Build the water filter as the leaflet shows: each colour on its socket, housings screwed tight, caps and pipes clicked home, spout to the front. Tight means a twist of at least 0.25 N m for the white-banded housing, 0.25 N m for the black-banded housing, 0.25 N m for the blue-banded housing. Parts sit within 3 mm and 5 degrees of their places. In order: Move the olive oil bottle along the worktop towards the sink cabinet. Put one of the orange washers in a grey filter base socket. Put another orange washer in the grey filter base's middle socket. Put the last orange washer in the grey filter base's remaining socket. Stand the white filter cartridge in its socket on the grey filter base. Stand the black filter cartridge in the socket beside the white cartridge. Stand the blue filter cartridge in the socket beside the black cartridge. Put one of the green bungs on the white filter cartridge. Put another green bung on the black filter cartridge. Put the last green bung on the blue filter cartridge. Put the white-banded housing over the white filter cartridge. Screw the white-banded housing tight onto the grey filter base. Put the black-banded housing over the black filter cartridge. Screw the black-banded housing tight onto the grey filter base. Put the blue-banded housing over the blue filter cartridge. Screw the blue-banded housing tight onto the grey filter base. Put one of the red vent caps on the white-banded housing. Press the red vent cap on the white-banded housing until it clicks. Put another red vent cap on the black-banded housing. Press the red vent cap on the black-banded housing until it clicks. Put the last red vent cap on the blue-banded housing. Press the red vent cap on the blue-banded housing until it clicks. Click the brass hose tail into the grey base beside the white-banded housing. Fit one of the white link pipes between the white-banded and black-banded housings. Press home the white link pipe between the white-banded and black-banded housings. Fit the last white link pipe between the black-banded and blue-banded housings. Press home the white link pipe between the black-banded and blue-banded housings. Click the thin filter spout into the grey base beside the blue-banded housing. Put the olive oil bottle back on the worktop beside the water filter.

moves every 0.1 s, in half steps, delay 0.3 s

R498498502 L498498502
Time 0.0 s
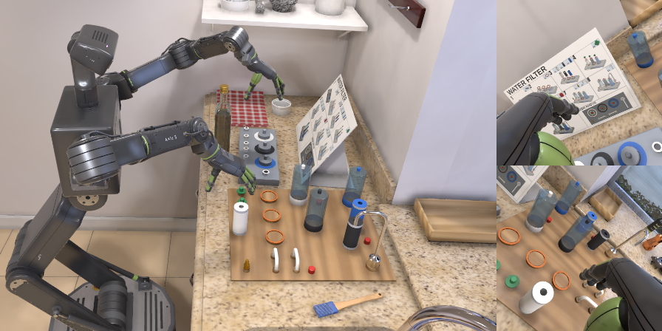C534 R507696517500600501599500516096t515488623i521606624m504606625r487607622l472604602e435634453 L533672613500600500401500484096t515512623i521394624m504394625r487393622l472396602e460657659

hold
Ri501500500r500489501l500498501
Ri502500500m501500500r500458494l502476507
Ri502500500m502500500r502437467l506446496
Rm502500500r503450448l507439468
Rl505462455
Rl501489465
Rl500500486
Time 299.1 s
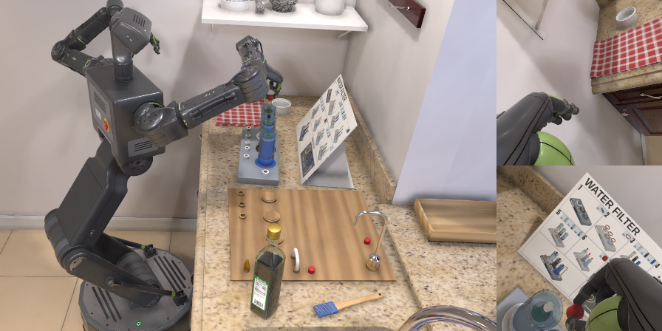C534 R542692661499600500599501514005t514534624i515563625m507545562r490543556l478541551e520645581 L412686730501600499416500446096t515512623i521394624m504394625r487393622l472396602e333686716

hold
R498498496
hold
R500502496502500500500
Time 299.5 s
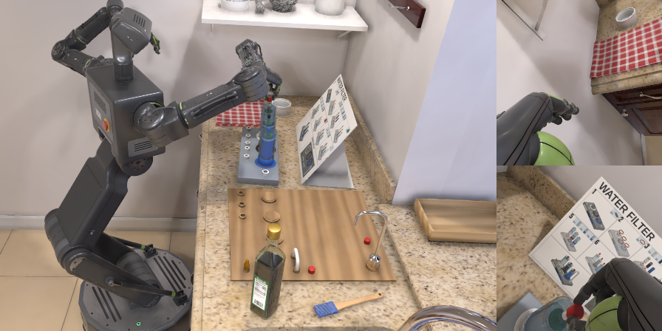C534 R542696664500600501599500516005t514534624i515563625m507545562r490543556l478541551e520647582 L412686729501600499416500446096t515512623i521394624m504394625r487393622l472396602e333686716

R503506494506500501500
R503508494
R500508496
R498508496
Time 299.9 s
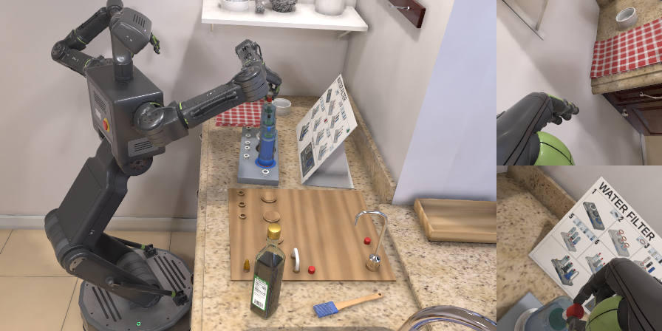C534 R542697664500600502599500516005t514534624i515563625m507545562r490543556l478541551e521647581 L412686730501600499416500446096t515512623i521394624m504394625r487393622l472396602e333687716

R498508498
R498510498
R498510496
R500508496
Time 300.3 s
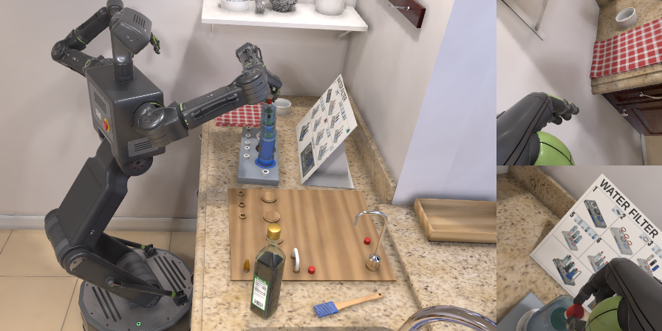C534 R542699664500600504599499516005t514534624i515563625m507545562r490543556l478541551e521648580 L412686729501600499416500446096t515512623i521394624m504394625r487393622l472396602e333686716

R498508496
R498508496
R498510496
R500514496
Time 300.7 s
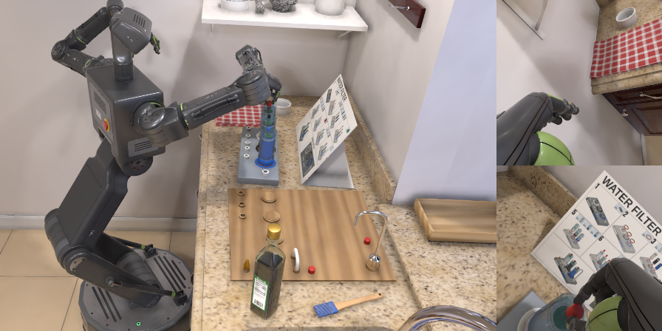C534 R542701664500600504599500516005t514534624i515563625m507545562r490543556l478541551e522649580 L412686730501600499416500446096t515512623i521394624m504394625r487393622l472396602e333687716

R500498498500500500500t502511497i502487496
hold
hold
R498500496
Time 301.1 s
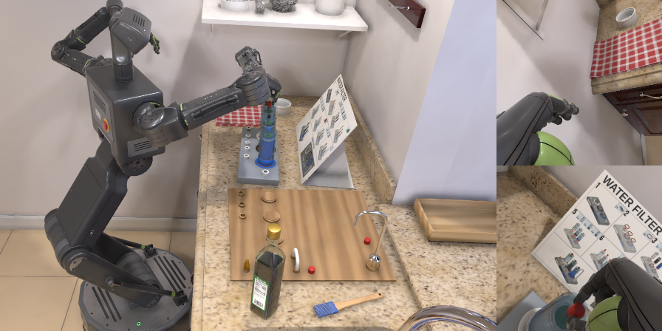C534 R542702664501600504599499516005t514534624i515563625m507545562r490543556l478541551e522650580 L412686729501600499416500446096t515512623i521394624m504394625r487393622l472396602e333686716

R498500496
hold
R498500496500500502500t502511497i502488497
Rt501505499i501495499
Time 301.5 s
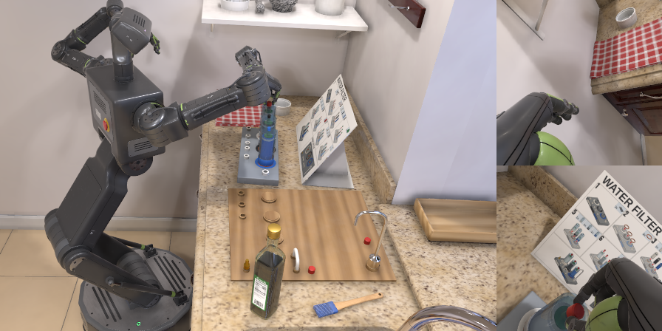C534 R542701664500600504599499516005t515534624i515563625m507545562r490543556l478541551e522650580 L412686729501600499416500446096t515512623i521394624m504394625r487393622l472396602e333686716

Rt500499500i500501500
Rt500497500i500502500
Rt500495500i500504500
Rt500492500i500505500m500499504r500499502l500499502
Ri500506500m500498507r500498506l500499503
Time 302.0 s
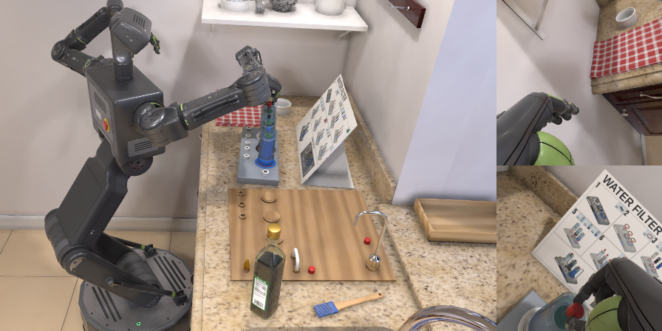C534 R542701664500600504599500516007t515533624i515565625m507545562r490543556l478541551e522650580 L412686729501600499416500446096t515512623i521394624m504394625r487393622l472396602e333686716

Ri500506500m500498507r500499504l501497504
R500496498i499505500m500500506r500497504l501499505
R500486498i499502500m500501505r500498504
R500470498i500498500l500500503
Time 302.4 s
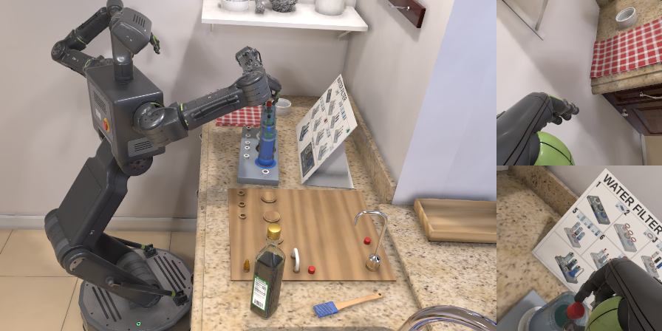C534 R542701664500600504599500516015t515526624i515569625m507543566r490542558l478541553e522650580 L412686729501600499416500446096t515512623i521394624m504394625r487393622l472396602e333686716

R506466497498500500500i500496500
R514472500r500500502l500500502
R522484500496500502500
R530496501r500501501
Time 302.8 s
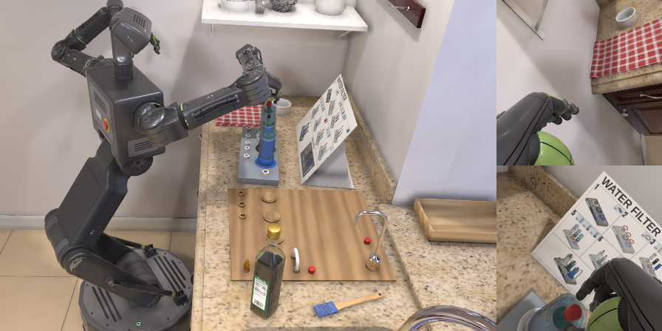C534 R542698664500600503599500516018t515525624i515572625m507543573r490539564l479539558e521648580 L412686729501600499416500446096t515512623i521394624m504394625r487393622l472396602e333686716

R524502501498500500500r500501501
hold
hold
hold
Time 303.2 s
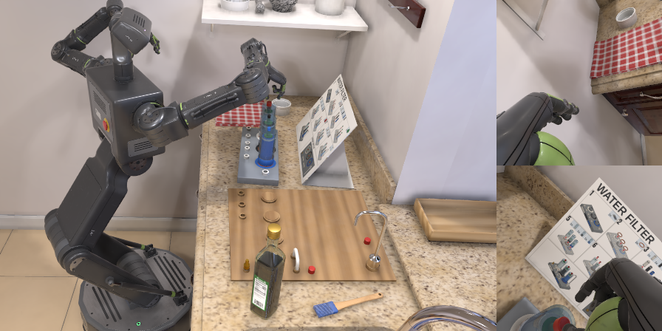C534 R547695664499600501599501516017t515524624i515570625m507543574r490540565l478539560e521649582 L412686730501600499416500446096t515512623i521394624m504394625r487393622l472396602e333687716

hold
R500498496
R501498494
hold
